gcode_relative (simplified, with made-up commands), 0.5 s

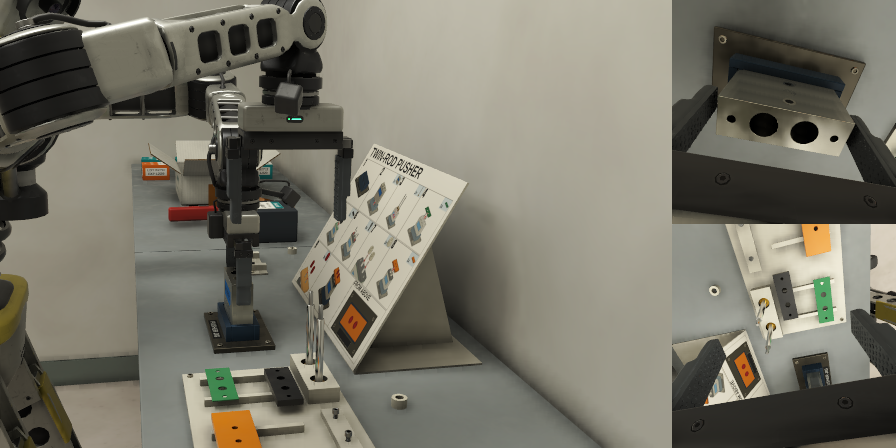R 373 -354 252, 0 0 -100, -100 0 0, 110. L 355 -72 78, 0 0 -100, -1 -100 0, 110. Base. Camera 193 -1206 436, 26 94 -22, 97 -26 3

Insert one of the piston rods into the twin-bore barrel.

T1 G91 G1 X26.6 Y47.0 Z-21.7 A0.0 B0.0 C0.0 S35.5
T2 G91 G1 X1.0 Y20.0 Z49.2 A-0.1 B-0.1 C8.6 S109.7
